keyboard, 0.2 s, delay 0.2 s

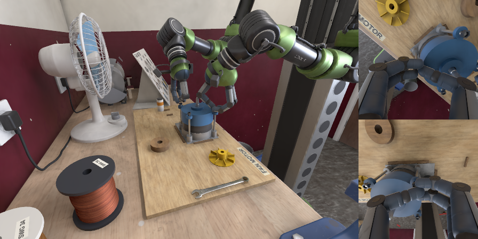R -1 210 554, 2 100 -4, -33 4 94, 0, tips 0 1 122, 12 4 128, -12 1 126. L 105 212 486, -8 100 4, -87 -9 49, 0, tips 0 9 126, 12 -1 128, -12 -7 130. Base. Camera 322, -2 44 90, 100 3 0

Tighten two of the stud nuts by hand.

R> s1 e2 thumb 0 -4 5 index 0 4 4 middle 0 5 3 L> e3 thumb 0 11 10 index 0 -8 6 middle 0 -11 9
